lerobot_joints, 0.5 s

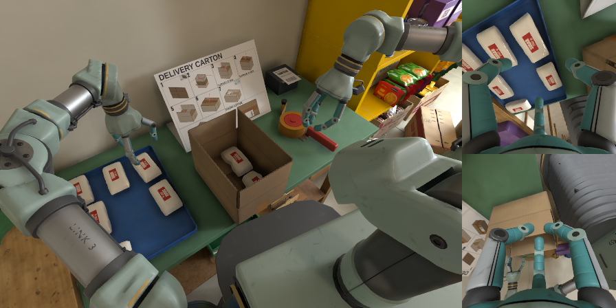R joints 138 57 -124 113 -70 87 53, 390 -222 258, -9 42 -91, -82 49 30, 20, tips 0 -18 146, 16 9 147, -15 9 147. L joints 115 32 -120 74 -93 97 -69, 586 248 172, -1 -3 -100, 29 -96 3, 96, tips 0 56 147, 49 -28 146, -49 -28 146. Torso joints 273. Base. Camera 24 168 733, 58 -23 -78, -39 -92 -2
{"right_j1.pos": 138.0, "right_j2.pos": 56.9, "right_j3.pos": -124.3, "right_j4.pos": 113.3, "right_j5.pos": -69.6, "right_j6.pos": 87.3, "right_j7.pos": 53.2, "right_grip.pos": 14, "right_thumb_x.pos": 0.0, "right_thumb_y.pos": -17.9, "right_thumb_z.pos": 146.3, "right_index_x.pos": 15.5, "right_index_y.pos": 8.8, "right_index_z.pos": 146.8, "right_middle_x.pos": -15.2, "right_middle_y.pos": 8.8, "right_middle_z.pos": 146.6, "left_j1.pos": 114.6, "left_j2.pos": 32.2, "left_j3.pos": -119.7, "left_j4.pos": 73.6, "left_j5.pos": -93.1, "left_j6.pos": 97.1, "left_j7.pos": -68.9, "left_grip.pos": 68, "left_thumb_x.pos": 0.0, "left_thumb_y.pos": 55.7, "left_thumb_z.pos": 146.8, "left_index_x.pos": 48.8, "left_index_y.pos": -28.5, "left_index_z.pos": 146.3, "left_middle_x.pos": -48.9, "left_middle_y.pos": -27.9, "left_middle_z.pos": 146.3, "t1.pos": 273.2, "forward.pos": 0.0, "left.pos": 0.0, "turn_left.pos": 0.0}

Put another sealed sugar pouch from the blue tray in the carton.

{"right_j1.pos": 138.1, "right_j2.pos": 57.0, "right_j3.pos": -124.3, "right_j4.pos": 113.4, "right_j5.pos": -69.6, "right_j6.pos": 87.3, "right_j7.pos": 53.3, "right_grip.pos": 14, "right_thumb_x.pos": 0.0, "right_thumb_y.pos": -18.1, "right_thumb_z.pos": 146.4, "right_index_x.pos": 15.2, "right_index_y.pos": 8.5, "right_index_z.pos": 146.7, "right_middle_x.pos": -15.4, "right_middle_y.pos": 9.0, "right_middle_z.pos": 146.8, "left_j1.pos": 104.8, "left_j2.pos": 30.5, "left_j3.pos": -120.0, "left_j4.pos": 66.0, "left_j5.pos": -94.9, "left_j6.pos": 89.8, "left_j7.pos": -69.9, "left_grip.pos": 68, "left_thumb_x.pos": 0.0, "left_thumb_y.pos": 55.6, "left_thumb_z.pos": 146.8, "left_index_x.pos": 48.4, "left_index_y.pos": -28.4, "left_index_z.pos": 146.3, "left_middle_x.pos": -49.6, "left_middle_y.pos": -28.5, "left_middle_z.pos": 146.3, "t1.pos": 273.2, "forward.pos": 0.0, "left.pos": -0.1, "turn_left.pos": 0.0}
